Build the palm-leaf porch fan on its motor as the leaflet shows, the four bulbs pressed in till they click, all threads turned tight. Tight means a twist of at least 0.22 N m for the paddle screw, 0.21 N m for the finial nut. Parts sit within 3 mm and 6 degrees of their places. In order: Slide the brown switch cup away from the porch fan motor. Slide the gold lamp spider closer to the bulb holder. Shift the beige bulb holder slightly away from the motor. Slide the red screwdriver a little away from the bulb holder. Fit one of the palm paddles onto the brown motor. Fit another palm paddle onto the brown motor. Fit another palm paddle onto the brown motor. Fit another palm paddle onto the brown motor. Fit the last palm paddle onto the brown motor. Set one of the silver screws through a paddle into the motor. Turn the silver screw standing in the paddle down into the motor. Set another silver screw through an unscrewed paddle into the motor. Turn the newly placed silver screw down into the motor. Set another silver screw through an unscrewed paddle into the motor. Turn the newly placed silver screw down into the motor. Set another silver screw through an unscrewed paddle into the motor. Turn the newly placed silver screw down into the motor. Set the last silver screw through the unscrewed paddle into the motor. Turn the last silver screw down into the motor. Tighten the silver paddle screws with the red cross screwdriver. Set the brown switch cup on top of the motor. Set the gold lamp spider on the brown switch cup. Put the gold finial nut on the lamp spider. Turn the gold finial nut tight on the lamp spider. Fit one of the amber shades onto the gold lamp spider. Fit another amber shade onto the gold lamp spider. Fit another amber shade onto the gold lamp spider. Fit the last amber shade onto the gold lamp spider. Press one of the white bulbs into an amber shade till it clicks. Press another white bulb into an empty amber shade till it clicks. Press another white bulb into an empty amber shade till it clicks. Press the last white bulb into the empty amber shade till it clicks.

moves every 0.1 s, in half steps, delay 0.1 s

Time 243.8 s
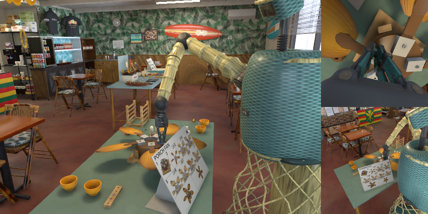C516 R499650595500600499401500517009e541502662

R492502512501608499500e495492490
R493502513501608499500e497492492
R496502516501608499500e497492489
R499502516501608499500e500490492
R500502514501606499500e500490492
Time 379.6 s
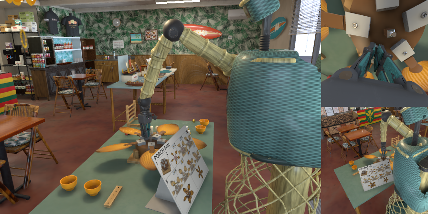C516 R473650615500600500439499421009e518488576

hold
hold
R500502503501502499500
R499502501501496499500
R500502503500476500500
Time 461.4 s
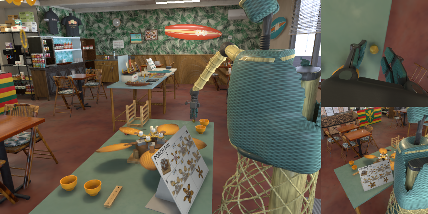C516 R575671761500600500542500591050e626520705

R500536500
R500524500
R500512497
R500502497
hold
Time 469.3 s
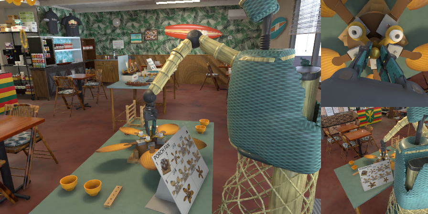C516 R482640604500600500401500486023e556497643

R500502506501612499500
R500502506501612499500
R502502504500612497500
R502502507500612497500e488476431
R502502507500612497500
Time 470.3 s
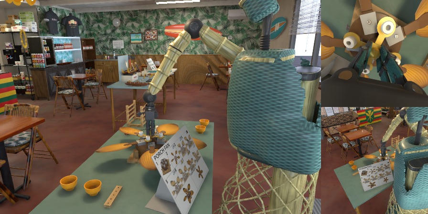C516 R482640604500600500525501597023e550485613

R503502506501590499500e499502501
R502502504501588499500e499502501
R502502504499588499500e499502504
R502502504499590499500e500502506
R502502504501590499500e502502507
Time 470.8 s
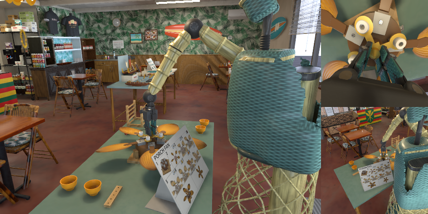C516 R482640604499600500589501546023e550485613

R502502504501590499500e500502506
R502502504499590499500e499502501
R502502504499590499500e499502499
R502502504500588500500e500502503
R502502504501588499500e500502503
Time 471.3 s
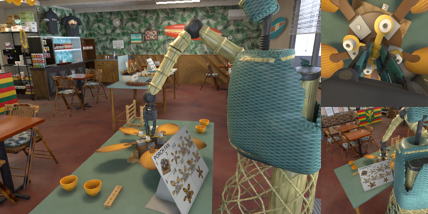C516 R482640604499600500593501464023e550485613

R500502503500590497500e499502501
R500502503500590500500e499502499
R500502503500584500500e499502499
R500502503499570499500e499502499
R500502503500548500500e497502500
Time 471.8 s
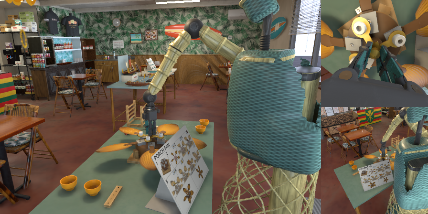C516 R482640604499600500541500409023e550485613

R500502503500524500500
hold
hold
R500502503500500500518
hold
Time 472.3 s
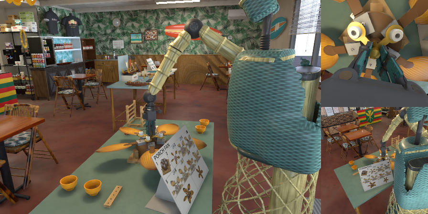C516 R482641604499600500531500405028e550485613

hold
hold
R501498499500496500500
R501500499500478500500
R500500500500454500500
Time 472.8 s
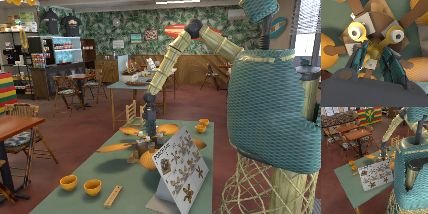C516 R482641604499600500538500407041e550485614

R500500500500426500500e509514552
R501500499500402500500
R503500500500392500500e513528577
R500498500500388500500
R500500500500388500500e515536577
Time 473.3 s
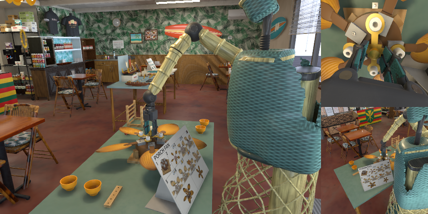C516 R482641604500600500596500472041e553491632

R501502499500390500500
R500500500500390500500e515540569
R500498500500388500500
R500500500499390501500e515544563
R501500499499390501500
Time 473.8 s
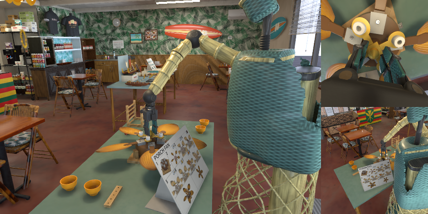C516 R482641604500600500572500570041e557502650

R500500500500392500500e512546549
R499500499500392500500
R499502499500392500500e510542539
R500500500500394500500
R500500500500394500500e510536531
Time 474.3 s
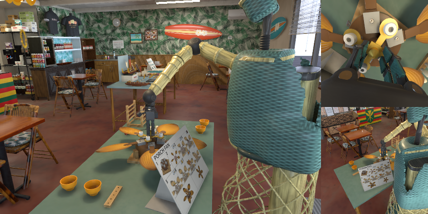C516 R482641604500600500478500597041e560513661

R500500500499394501500
R500500500499396501500e509532525
R499500499501394501500e508534524
R499500499501396501500
R499500499500396500500e505526515
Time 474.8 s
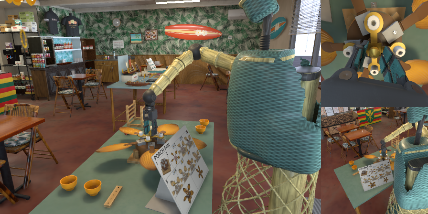C516 R482641604500600500406500533041e562522668

R499500499500398500500e506528517
R500500500500400500500
R500500500499400501500e506522514
R500500497499398501500e505522513
R500500497500398500500e505524513
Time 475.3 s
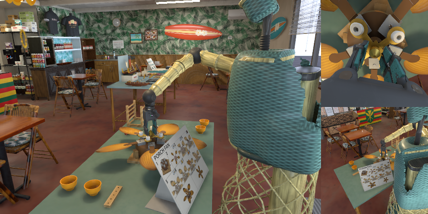C516 R482641604500600500419500442041e564528672

R500500500501398501500
R500500500500400503500e506518511
R501498499500400500500e505520510
R501500499500398500500e505520510
R500500497500408500500
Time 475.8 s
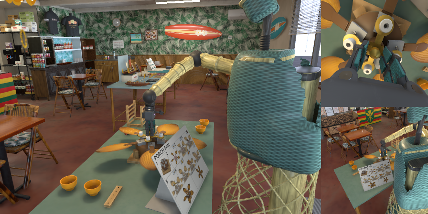C516 R482641604500600500501500400041e565533675

R500500497500428500500e503510506
R501500499500454500500
R500500500500478500500
R500500500500496500460
R500500500500502500460
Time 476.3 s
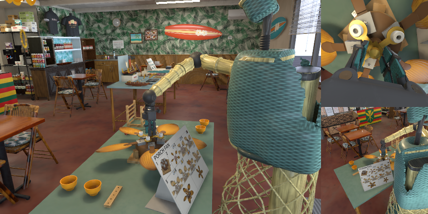C516 R482641604500600500538500408041e565535675

R500500500500500500460
R500500500500500500470
hold
hold
R500500500500512500500
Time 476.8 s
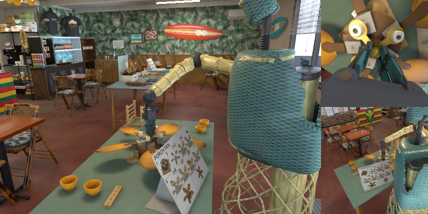C516 R482641604500600500538500408024e565535675

R500500500500534500500e501500501
R500500500500560500500
R500500500500584500500e498488496
R500500500500598500500
R500500500500602500500e495482490
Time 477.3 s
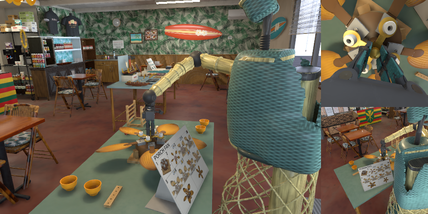C516 R482641604500600500477500403024e565532674

R500500500500600500500e497490494
R499500501500600500500
R499500501499602499500e495482490
R499500501499602499500
R499500501501602499500e494478486
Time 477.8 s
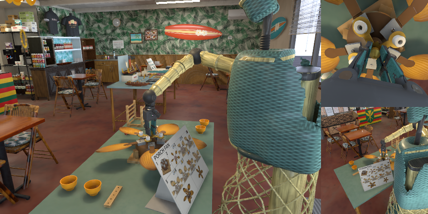C516 R482641604500600500407500462024e564527671

R499500501501602499500
R499500501501604499500e492474482
R499500501501606499500
R499500501500606497500e492474482
R500500503500606497500
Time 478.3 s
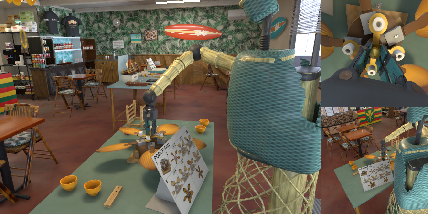C516 R482641604499600500418500557024e562520667

R500500503500606497500e491474478
R500500503500606497500
R500500503500606497500e491468472
R500502503500606497500e491470472
R502502504500608497500
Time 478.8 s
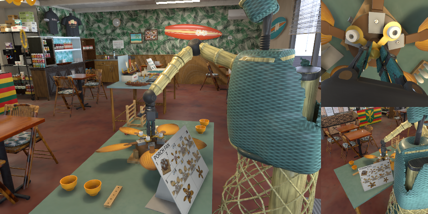C516 R482641604500600500503500600023e560511660

R502502504500608497500e490462464
R501502501500608497500e490464461
R501502501501610499500e488460454
R501502501501610499500
R501502501501612499500e485458442
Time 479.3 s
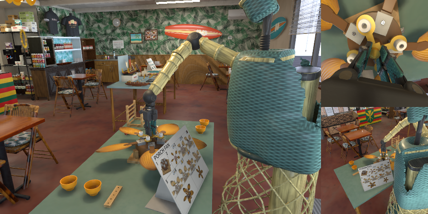C516 R482641604500600499588501548023e557500647

R501502501501610499500
R501502501500610497500
R501502501500612497500e485464428
R501502501501614499500e486468427
R501502501501612499500
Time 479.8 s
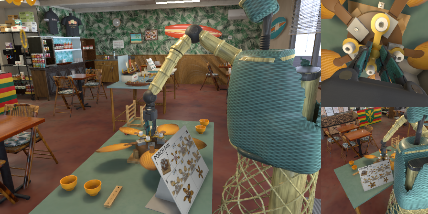C516 R482641604499600499585500448023e553490630

R500502503501604499500e485476426
R500502503501582499500
R500502503501558499500
R500502503501528499500
R500502503501508499500
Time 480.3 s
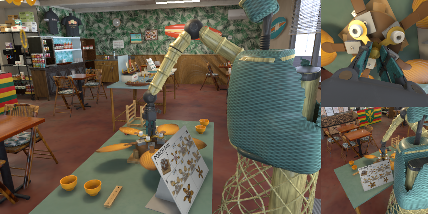C516 R482641604499600500535500406023e551485616

hold
hold
R500502503501498499518
hold
hold
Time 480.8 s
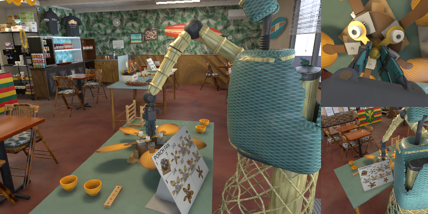C516 R482641604499600500535500406041e550486615

hold
R501498499500494500500
R501500499500472500500
R500500500500446500500
R500500500499416499500e509518561
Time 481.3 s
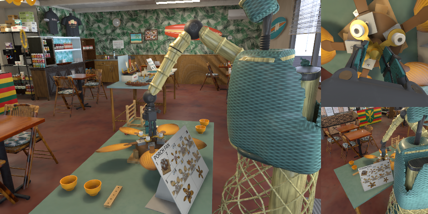C516 R482641604500600500554501416041e551486619

R501500499500398500500e513526577
R500500500499390501500
R501500499499388501500
R501500499500388500500e515538572
R501500499500388500500
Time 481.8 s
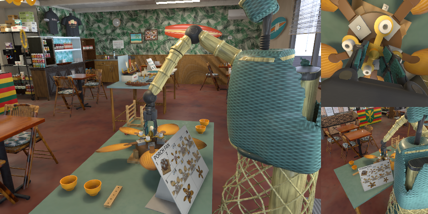C516 R482641604500600500600500502041e555495639

R499500501500390500500e515544566
R500500500500390500500
R500500500499388501500e515544558
R500500500499388501500e515544555
R500500500500392500500e512544546
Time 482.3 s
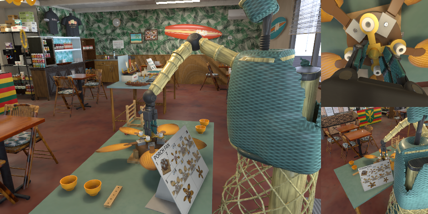C516 R482641604500600500547500588041e559506655

R500500500500394500500
R499500499500394500500e510538534
R499500499499394501500
R500500500499394501500e509534528
R500500500501394501500e508536527
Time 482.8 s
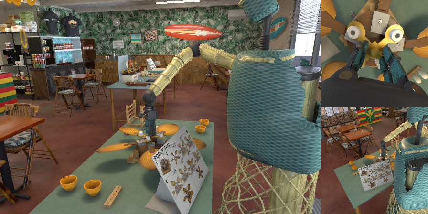C516 R482641605500600500450501587041e561516664

R499500499501394501500
R499500499500394500500e506528520
R500500497500394500500
R500500500499398501500e506526517
R500500500499400501500e508528518
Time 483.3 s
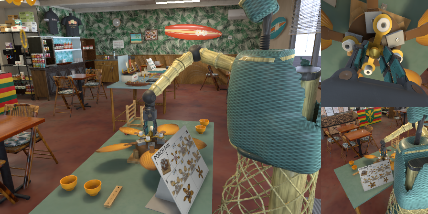C516 R482641604500600500400500506041e563524670

R500500500500398500500e505524513
R499500499501398501500e505524513
R500500497500400500500
R501500499500400500500e505520510
R500500500499398501500
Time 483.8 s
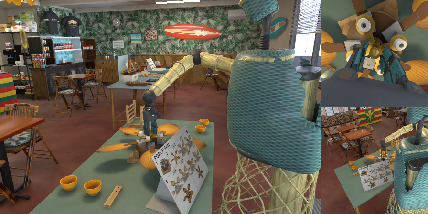C516 R482641604500600501438501421041e564530673

R500500500499398501500e506518511
R500500497500398500500e505518510
R500500497501400501500
R500500497500414503500e504512507
R501498499500436500500
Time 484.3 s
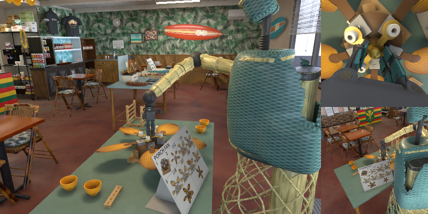C516 R482641604499600500525500403041e565534675

R501500501500462500500
R500500500500486500460
R501502499500498500460
R500500500500500500460
hold
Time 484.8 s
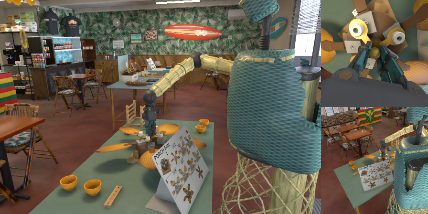C516 R482641604500600500541500409024e565535675

R500500500500502500500
R500500500500520500500e501502501
R500500500500542500500
R500500500500568500500e499496499
R500500500500590500500
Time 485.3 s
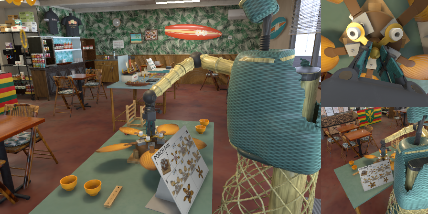C516 R482641604499600500512500401024e565534675

R500500500499598499500e497486494
R499500501499600499500
R499500501499602499500e495484490
R499500501500602500500e497486492
R499500501500602500500
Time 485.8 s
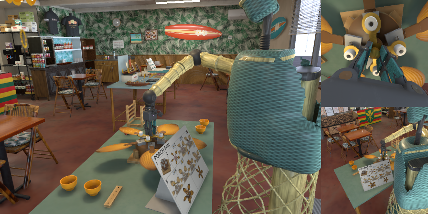C516 R482641604500600500426500432024e564530673

R499500501500600500500e495482490
R499500501501600499500
R499500501500602497500e494478486
R499500501500604497500e495478487
R500500503501606499500
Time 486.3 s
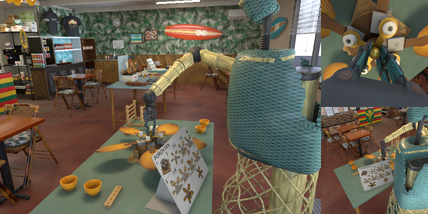C516 R482641604500600500402500522023e563524669

R500500503500608497500e491470478
R500500503500608497500e494472480
R500500503500606497500e492474479
R500500503500606497500e492474479
R500500503500606497500
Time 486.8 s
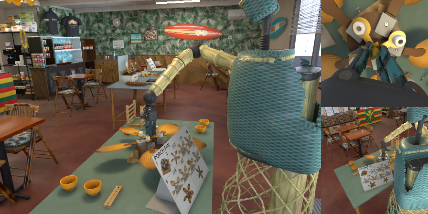C516 R482641604499600500466500594023e561515664

R500500503500606497500e490466469
R500500503500608497500
R501500501500608497500e489464465
R501500501500610497500
R501500501499610499500e489460457
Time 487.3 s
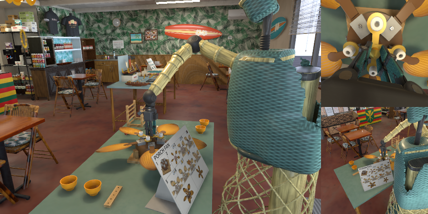C516 R482641604500600500562500578023e558505654

R501500501500612497500e488462451
R501500501500612497500e487460444
R501502501501612499500e487458438
R501502501501612499500
R501502501501612499500e485462428
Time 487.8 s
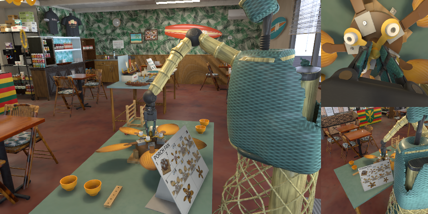C516 R482641604499600499599501485024e554494638

R501502501500612497500
R500502503500612497500
R500502503500600497500e486476430
R500502503501576499500
R500502503501548499500
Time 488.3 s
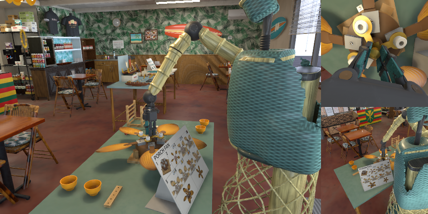C516 R482641604499600499547500412024e551487620

R500502503501522499500
hold
hold
R500502503501498499518
hold
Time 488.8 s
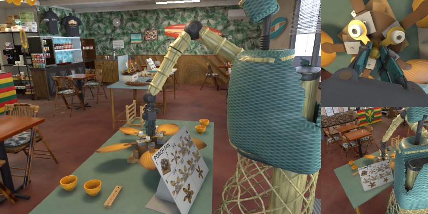C516 R482641604500600500538500407026e551486617

hold
hold
R501498499500496500500
R501498499500476500500
R501500499500450500500
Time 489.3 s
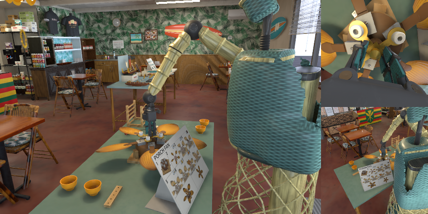C516 R482641604500600500545500411042e551487618

R500500500500420500500e509520561
R500500500499398501500
R501500501499386501500e517532581
R503500500500386500500
R501500499500386500500e515540574
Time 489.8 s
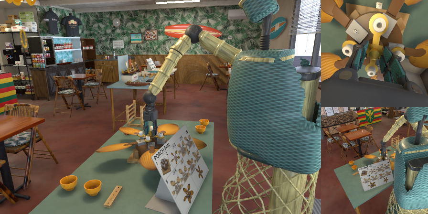C516 R482641604500600500599500483042e554493636

R500500500500386500500
R499500501500386500500e515546569
R500500500500386500500
R500500500499388501500e515544555
R501500499499390501500
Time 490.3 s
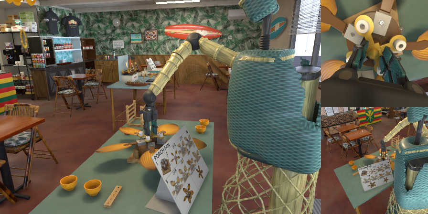C516 R482641604500600500561500579042e558505654

R500500500500392500500e513542542
R500500500500390500500
R500500500500392500500e510538534
R499500499500394500500e510536531
R499500499499396501500
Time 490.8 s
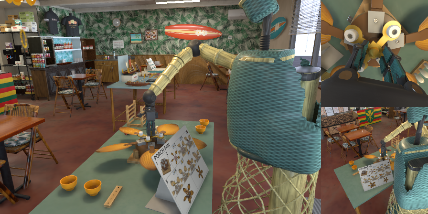C516 R482641605501600500465500594042e561516664

R499500499499396501500e508532524
R500500500501396501500e508532524
R500500500501396501500
R499500499500396500500e506526517
R499500499500394500500
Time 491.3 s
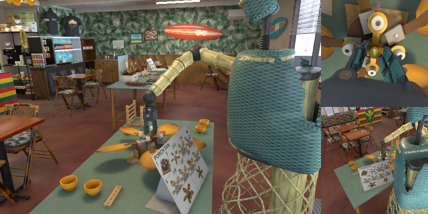C516 R482641604500600500402500522042e563524669

R500502500499396501500e508528518
R499500499499396501500
R501500499500396500500e506524514
R500498497501396501500
R499500499500396503500e506520511
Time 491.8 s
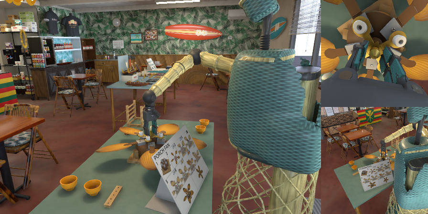C516 R482641604500600500428500431042e564530673

R500500500500394500500e505520510
R503500500500396500500e505520510
R500500497499398501500e505520510
R500500497500398500500
R501500499501404501500e503514506
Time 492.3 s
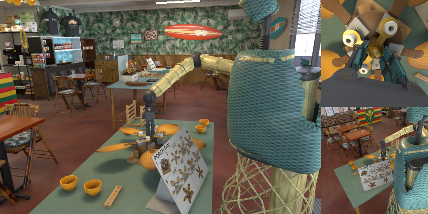C516 R482641604500600500518500402042e565535675

R501500499500420500500
R500500500500442500500
R499498501500468500500
R501500499500490500460e503510506
R501500499500500500460e502510504
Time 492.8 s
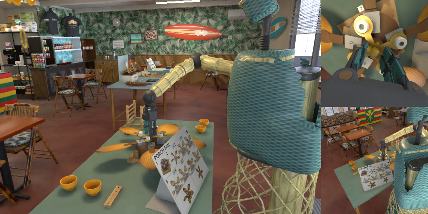C516 R482641604500600500559500420040e566537676

R500500500500500500460e501500501
hold
R500500500500506500500
R500500500500526500500
R500500500500550500500e499496499
